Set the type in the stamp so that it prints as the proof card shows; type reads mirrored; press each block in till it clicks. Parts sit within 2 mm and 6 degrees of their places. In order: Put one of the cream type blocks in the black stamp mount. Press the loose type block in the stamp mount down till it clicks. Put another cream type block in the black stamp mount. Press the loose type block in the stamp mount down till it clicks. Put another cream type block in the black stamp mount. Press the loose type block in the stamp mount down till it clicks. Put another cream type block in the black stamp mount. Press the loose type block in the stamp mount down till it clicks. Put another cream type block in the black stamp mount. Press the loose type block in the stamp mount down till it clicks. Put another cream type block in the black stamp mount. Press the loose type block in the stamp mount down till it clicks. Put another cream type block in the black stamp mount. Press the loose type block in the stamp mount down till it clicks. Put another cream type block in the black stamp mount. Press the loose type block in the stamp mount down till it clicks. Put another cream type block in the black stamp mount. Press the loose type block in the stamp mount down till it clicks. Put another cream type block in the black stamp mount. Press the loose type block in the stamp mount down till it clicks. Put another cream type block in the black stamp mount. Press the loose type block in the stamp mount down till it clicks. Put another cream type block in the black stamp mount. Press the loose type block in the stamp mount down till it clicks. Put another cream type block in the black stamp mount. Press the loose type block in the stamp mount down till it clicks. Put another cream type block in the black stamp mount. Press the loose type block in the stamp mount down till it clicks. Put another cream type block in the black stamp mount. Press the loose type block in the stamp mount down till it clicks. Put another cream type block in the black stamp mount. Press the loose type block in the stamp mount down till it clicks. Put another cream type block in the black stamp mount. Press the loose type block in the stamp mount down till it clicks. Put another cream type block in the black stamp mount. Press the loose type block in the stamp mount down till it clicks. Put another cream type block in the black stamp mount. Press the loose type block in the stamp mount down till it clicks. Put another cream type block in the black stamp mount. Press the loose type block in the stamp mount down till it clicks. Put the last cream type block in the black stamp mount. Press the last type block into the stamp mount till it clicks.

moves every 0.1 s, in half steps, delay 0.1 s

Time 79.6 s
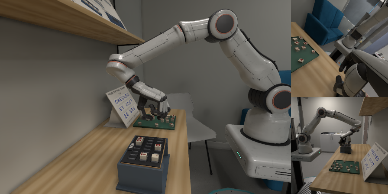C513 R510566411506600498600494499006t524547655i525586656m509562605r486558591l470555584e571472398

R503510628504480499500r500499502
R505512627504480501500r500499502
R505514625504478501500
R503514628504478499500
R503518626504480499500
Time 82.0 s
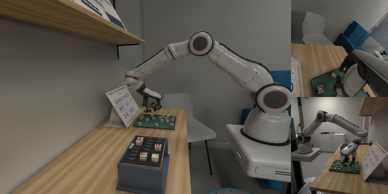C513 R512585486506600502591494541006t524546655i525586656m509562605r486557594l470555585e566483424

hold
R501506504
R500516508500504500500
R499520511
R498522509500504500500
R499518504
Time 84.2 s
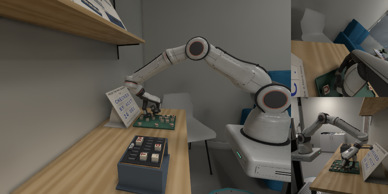C513 R511592488506600502592493538000t525550654i526582656m509561598r486557588l470557579e563488426

Rm500501497r499501497l500501497
R502494499m500501498r499501498
R502486499t501505498i501495498m500501498r499501498
R502472493500498500500t501506498r500501498
R502454483
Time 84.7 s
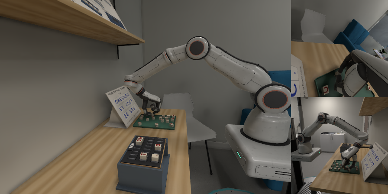C513 R511589487506600502592494539001t524550655i526582657m509563594r486559584l469558576e564487425

R499440459500494500500t501507497i501494497m500500498r500501498l501500499
R496430431500488500500i501493497r500501498l500501498
R495432404501482498500t501508497m500500497r500502498l500501498
R495440389501476498500
R495454381499474498500i501492496m500501498r499501498l500500498
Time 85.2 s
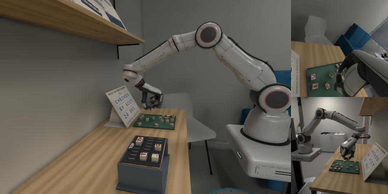C513 R510572467505600504586493551001t524550655i526582657m509563591r486560581l469559574e572473412

R494462377498474499500
R493470375498472499500
R495474373498472499500
R495478375499472498500
R493482374498472499500
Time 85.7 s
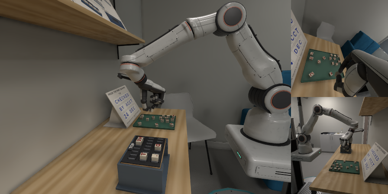C513 R508564434505600506570493571001t524550655i526582657m509564590r485561580l468559573e581464396

R493486374498472501500
R495490373498472501500
R495492373498472499500
R495494375498474499500
R493496374496474501500
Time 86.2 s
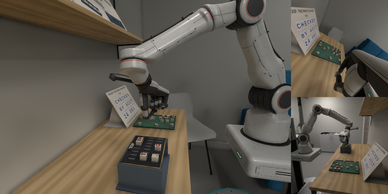C513 R506561400504600507549492587001t524550655i526582657m509564590r485561580l468559573e585462384

R493500374496472501500
R495502383498472499500
R496504402498476499500
R496506424496482501500
R497508449496488501500
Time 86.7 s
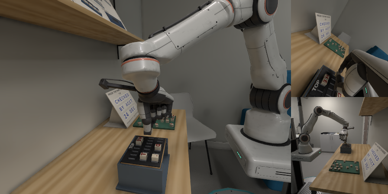C513 R504562370502600508527492596001t524550655i526582657m509564590r485561580l468559573e585464373

R498508469496492501500
R500506485
R501502496
hold
hold
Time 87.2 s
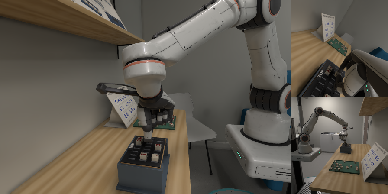C513 R503564366502600507524493597001t524550655i526582657m509564590r485561580l468559573e585465371

hold
hold
hold
R503498503
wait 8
R499504502499506498500t502509496m500500499r500501499l501501500
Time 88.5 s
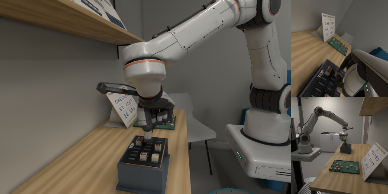C513 R503564366502600506524493597001t524550655i526582657m509564590r485561580l468559573e585465372

R499510502501512496500
R499516502
R501520502
R502516501498502501500
R502510501
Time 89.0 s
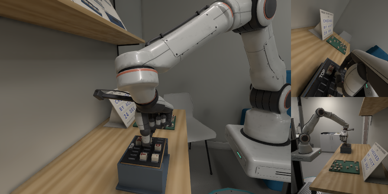C513 R503568366504600506530493595001t525550655i526582657m509564589r485561580l469560572e581467370

hold
hold
hold
R502500501
R502502501
R502504501
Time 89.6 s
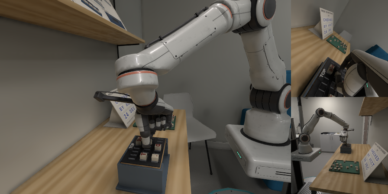C513 R503569366504600506530493595001t525550655i526582657m509564589r485561580l469560572e581468370

R502504501
R502504501
R501504502
hold
hold
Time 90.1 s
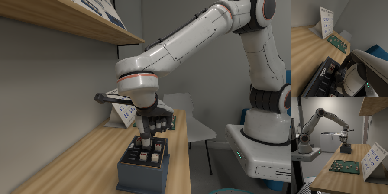C513 R503570366504600506530493595001t524550655i526582657m509564589r485561580l469560572e581468370

Rt501506497i501494497
R502498501t500502499i500498499
Rt500499500i500501500
R501494502t500499500
R501486502501500502500t500498500i500502500
R501482502501500504500t500502499i500498499m500498516r500496514l501496512
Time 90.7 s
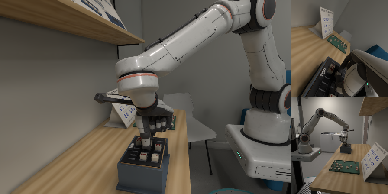C513 R503570366504600506530493595003t524549655i526583657m509564589r485561580l469560572e581467370

R500486500t501505498i501495498m500498514r500496512l501496511
R500492500501500502500t500503500i500498500m500500512r500498510l501498509
Rt500504501i501496501
Ri500496501r500500502
R503502503t500504500i501495500
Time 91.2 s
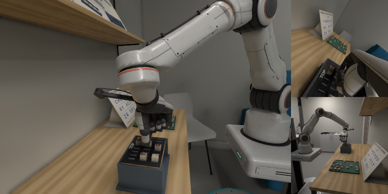C513 R502567366502600507530493595000t525554655i526579657m509562605r486557593l470556585e582467371

R503504503t500504500i500496500
R502504501t500504500
R502506499t500502499i500497499m499500500r500500499
R502512501t500502498i501496498m500500496r500500496l500500497
R502518501t500502498m500499495r500500496l501500496
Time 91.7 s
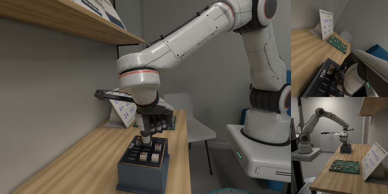C513 R502569366502600507530493595000t525557655i526575657m509562605r486557593l470556584e582467370

R502522501t501505498i501495498m500500495r500500496
R504524501t501508497i501493497m500500495r500500496l501501496
Rm500500496r500501496
R502522501t501507498m500500496r500501496l501501497
Rm500500496r500501496l500501497
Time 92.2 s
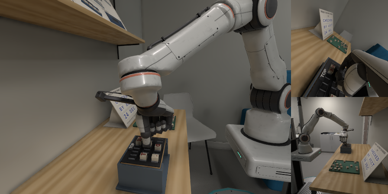C513 R502570366501600507530494595000t524558653i527574655m509562597r486558586l470557578e581467370

Rm500500496r500501496l500501497
R502520501m500500496r500501496l500501497
R502510501m500501497l500501497
R503498503m500501497r499502498l500501498
R504492507m500502498
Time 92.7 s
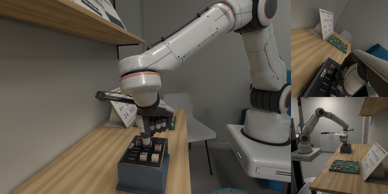C513 R502569366501600506530494595000t524558653i527573655m509563590r486559581l469559573e582467370

R506488513m500501499r499502499
R511484532500498500500
R515482554
R522484581500498500500t501502498i500499498m500500503r500499502l501499502
R527488600500496500500t500494500i499508500m500499506r500499505l502497508
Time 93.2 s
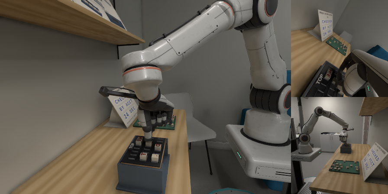C513 R505566375502600506529493596000t524557654i527573656m509564589r485561580l469559573e587462376

R533492613500492500500t500488502i498514500m500496511r500497512l501498506
R534496617500490500500t500489501i498513501m499498512l501498508
R532498620502490499500i499507501r500499507l500499506
R532500620504490499500m500501505l500499503
R532504620504490501500t500499500l500500501
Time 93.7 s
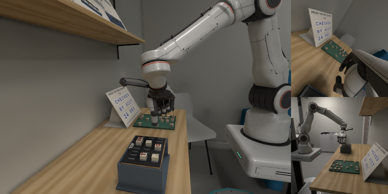C513 R513566406502600505521495598008t524545654i525589657m509561604r486557593l470555584e600455388

R532506620502490501500
R532508618502490501500
R532508618504490501500
R532510618504490501500
R532514620504490501500
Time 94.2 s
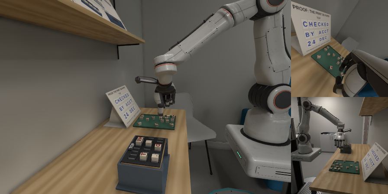C513 R521568438501600505511495599009t524545655i525589657m509561605r486557594l469555584e610452395

R531518616504490501500
R531520616504490501500
R531524614504490501500
R530530612504490501500
R526536595504490501500
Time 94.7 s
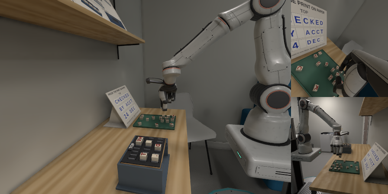C513 R529574469501600505500495600009t524545655i525589657m509561605r486557594l469555584e611452401

R520536573504492501500
R515534548
R507530527505498503500
R503520510
R501510502
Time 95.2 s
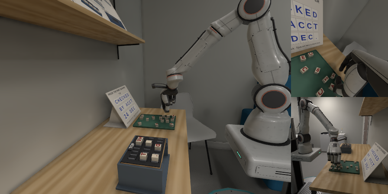C513 R533584484500600506495494600009t524545655i525589657m509561605r486557594l469555584e606454407

R500502500502500499500
R500500500
hold
R502500499
hold
hold
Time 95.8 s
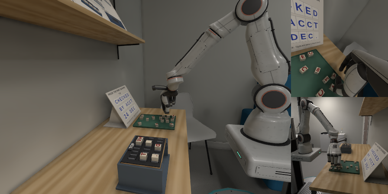C513 R533585485500600507495493600009t524545655i525589657m509561605r486557594l469555584e606454407

hold
hold
R499498498
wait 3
R496506499
R492514500
R492520500
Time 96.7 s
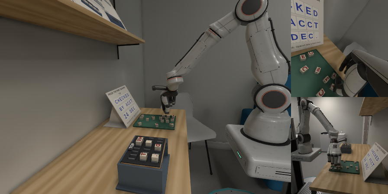C513 R532586484500600507495493600009t524545655i525589657m509561605r486557594l469555584e604455408

R496522501
R498518501
R500514500
R499510498501502502500
R502506499
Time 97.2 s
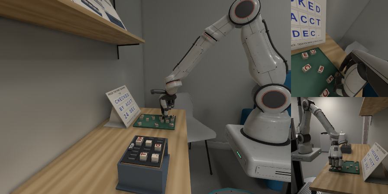C513 R531591485500600507495493600009t524545654i525589657m509561605r486557594l469555584e600456410

R502504499500500500500
hold
hold
Rt500501501i500497500
Rt500503501i501495500
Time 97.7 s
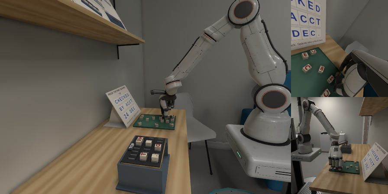C513 R531591485500600507495493600007t525546654i525589657m509561605r486557594l469555584e600456410

Rt500503501i501495500
Rt499503501i500494500
Rt500498501i500498500
Rt500500499i500497498m500500499r500500499
R504504499t500504497i501495496m500500496r500500496l501501497
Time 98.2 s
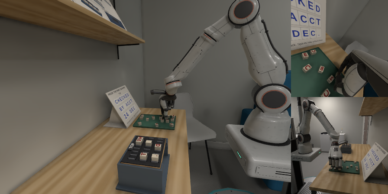C513 R531591485500600507495493600003t525549655i525584658m509561605r486557594l469555584e600456410

Rt500506497i501493496m500499495l501501496
Rm500500495r500500496
Rt500507498i501492496m500500495r500500496l501501497
Rm500500495r500501496l501501497
Rm500500496r500501496l501501497
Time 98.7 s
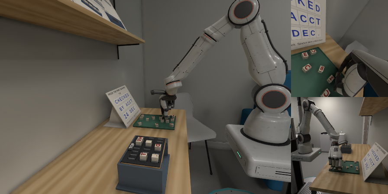C513 R531591485500600507495493600003t525549654i525584657m509561598r486557587l470557579e600456410

Rm500500496r500501496l500501497
Rm500500496r500501496l500501497
R501496498
R501486496m500501497r500501497l500501497
R499466490500502500500
